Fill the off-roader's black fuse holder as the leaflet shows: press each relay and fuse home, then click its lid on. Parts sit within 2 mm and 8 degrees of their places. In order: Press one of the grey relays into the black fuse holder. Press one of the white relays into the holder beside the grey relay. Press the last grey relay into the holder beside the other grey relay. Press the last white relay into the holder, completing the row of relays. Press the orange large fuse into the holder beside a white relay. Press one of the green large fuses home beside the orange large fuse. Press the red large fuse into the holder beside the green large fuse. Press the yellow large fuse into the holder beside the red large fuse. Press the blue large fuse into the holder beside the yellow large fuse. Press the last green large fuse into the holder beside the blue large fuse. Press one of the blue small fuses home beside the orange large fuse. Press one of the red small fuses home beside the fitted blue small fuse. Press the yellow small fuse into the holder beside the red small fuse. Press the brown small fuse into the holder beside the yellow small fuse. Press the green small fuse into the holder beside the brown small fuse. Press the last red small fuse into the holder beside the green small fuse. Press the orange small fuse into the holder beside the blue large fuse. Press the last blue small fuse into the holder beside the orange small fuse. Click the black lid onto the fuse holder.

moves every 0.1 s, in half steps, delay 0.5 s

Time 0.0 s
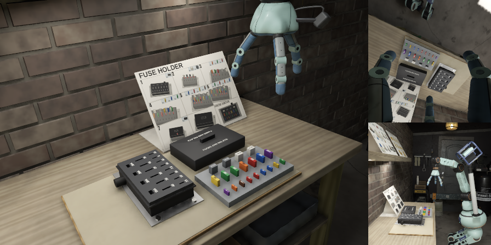C527 R546552403500600500413500450142t500418647i571541647m429541647e625510376

hold
R500496500
R500486500e500486498
R500474500e501472498
R500464500e501462496
R500454500e497460497
R500446500e496460499
R500450502e498460499
R500460502e500460498
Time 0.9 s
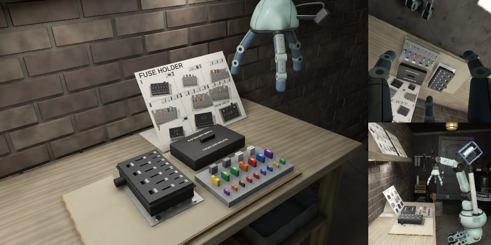C527 R546549403500600500413500450142t500418647i571541647m429541647e625509376

R498460500e500460498
R498456500e498458499
R500456500e500456500
R500458500e502454500
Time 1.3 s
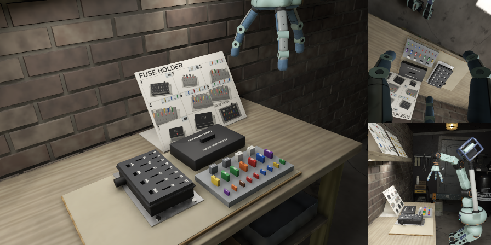C527 R546537403500600500413500450142t500418647i571541647m429541647e624498376

R500456500e502454500
R500456500e502452500
R500456500e504450499
R499458502e504448499
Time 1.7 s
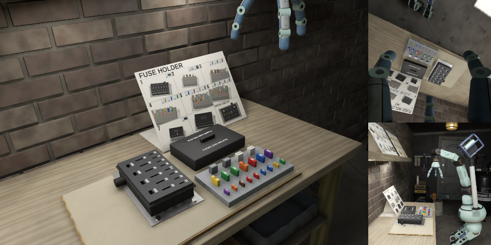C527 R546529403500600500413500450142t500418647i571541647m429541647e624491376

R499464502e505446497
R500474500500500500500e507446496
Re505464497
hold
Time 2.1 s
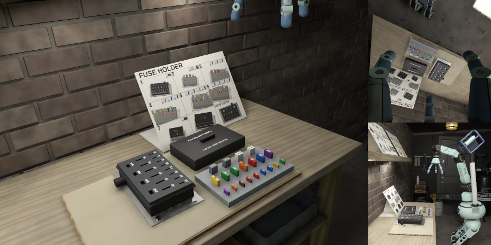C527 R546519403500600500413500450142t500418647i571541647m429541647e624481375

hold
hold
hold
hold
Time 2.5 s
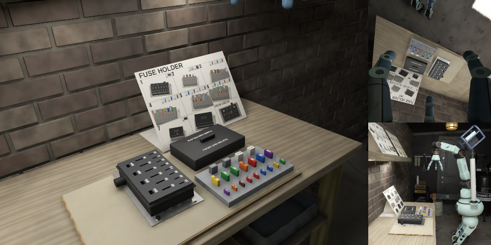C527 R545512403500600500413500450142t500418647i571541647m429541647e626467375

B501501500
B502504500
B503510500
B505516500
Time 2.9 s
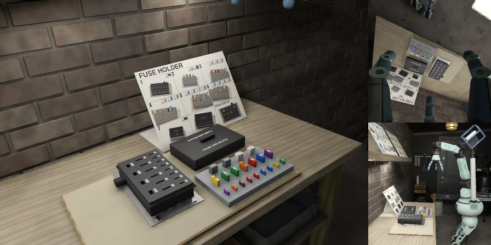C527 R546513403500600500413500450142t500418647i571541647m429541647e625468375

B508521500
B509525500
B511529500
B512532500
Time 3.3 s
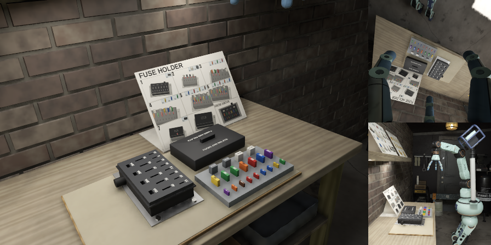C527 R544512403499600500413500450142t500418647i571541647m429541647e623468375

B512534500
B512535500
B513535500
B512534500
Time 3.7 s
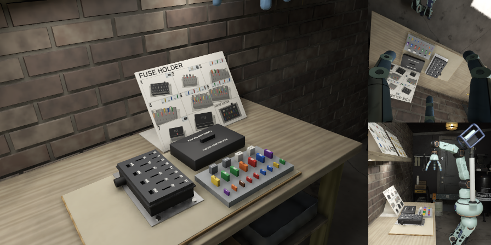C527 R534513401500600500413500450142t500418647i571541647m429541647e616468373

B512533500
B511530500
B510526500
B508522500
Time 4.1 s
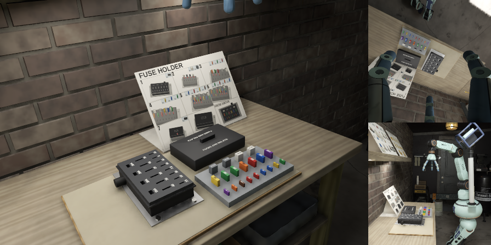C527 R516513398500600500413500450142t500418647i571541647m429541647e596468370

B506517500
B504512500
B502506500
hold
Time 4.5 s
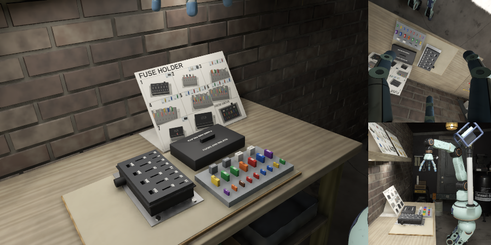C527 R502513396500600500413500450142t500418647i571541647m429541647e582468368

hold
hold
hold
hold
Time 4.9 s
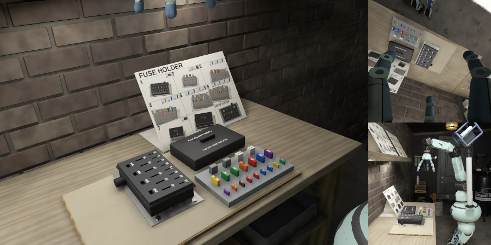C527 R496513394500600500413500450142t500418647i571541647m429541647e576468367

R504510507t500512500i490494500m510494500
R511522518
R517534525500498500500t500511499i491495499m509495499
R518544531t500507499i491495499m509495499
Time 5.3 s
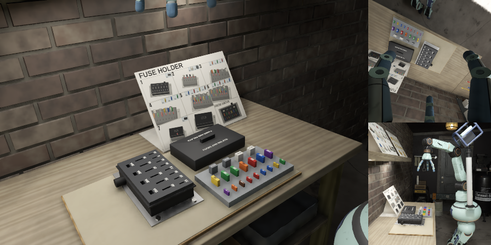C527 R497512395500600500413500450142t500418647i571541647m429541647e576468367

R521556536500498500500t500506500i490495500m510495500
R522566540500496500500t500505500i489494500m511494500
R522574538t500506500i489494500m511494500
R521578536502498500500t500507500i490494500m510494500
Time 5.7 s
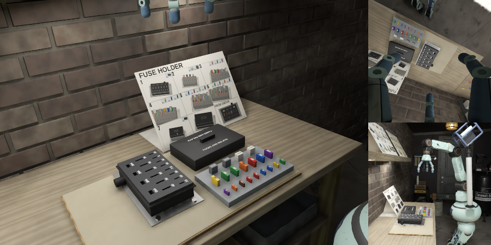C527 R498517398500600500414500450124t500430647i561535647m439535647e578467367

R519578534502498500500t500508500i490494500m510494500
R518580532500496500500t500508500i490494500m510494500
R517580527t500509500i490494500m510494500
R517582525502498500500t500509500i490494500m510494500
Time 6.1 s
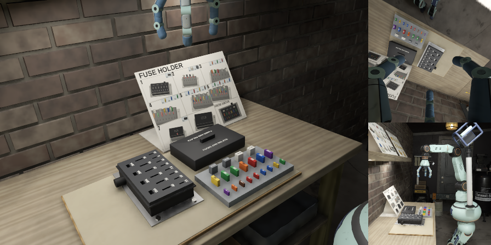C527 R503531406500600499415499448100t500438647i548528647m452528647e580467368

R514582523502498500500t500511500i490494500m510494500
R511584520t500512500i490494500m510494500
R511584518500498500500t500512500i489494500m511494500
R511586518t500512500i495497500m505497500
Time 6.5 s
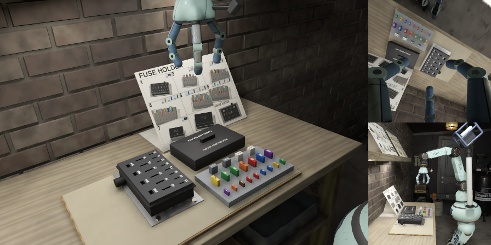C527 R507549413500600499416499446075t500448647i537521647m463521647e579468371

R508584516502498501500t500512500i495497500m505497500
R507582513502496501500t500512500i497498500m503498500
R507574511t500506498i489494496m511494496
R506568509t500504500i499499500m501499500
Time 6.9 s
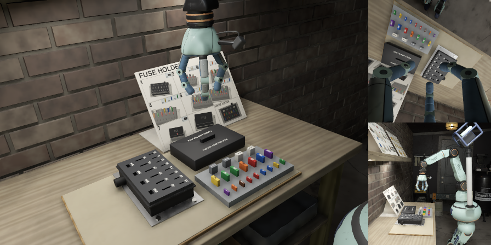C527 R510568418500600499417500445048t500462647i525514647m475514647e575470375

R504556507t500508497i490494495m510494495
R503546505500498500500t500517494i482490490m518490490
R503534503t500499501i504502502m496502502
R502524501i510506505m490506505
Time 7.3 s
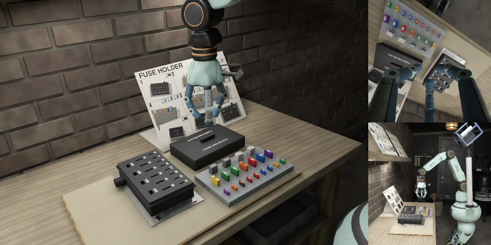C527 R511584420500600500418500443032t500475647i520512647m480512647e571473379

R502514500
hold
hold
hold
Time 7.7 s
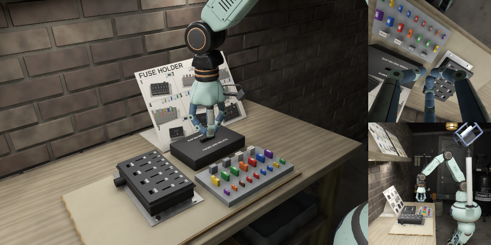C527 R512597422500600500418500442004t500487643i507504641m493504641e565477384

R505496511
R510496522
R512520524
R511550520
R508570515
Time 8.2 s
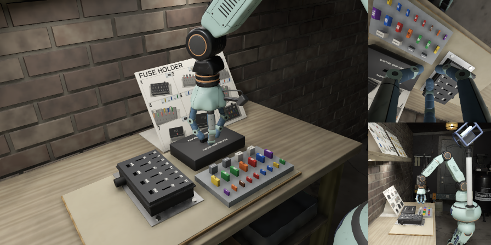C527 R512598422500600500418500442029t500477647i519511647m481511647e564478385

R504574509
R503566503
R502552501
R502538500
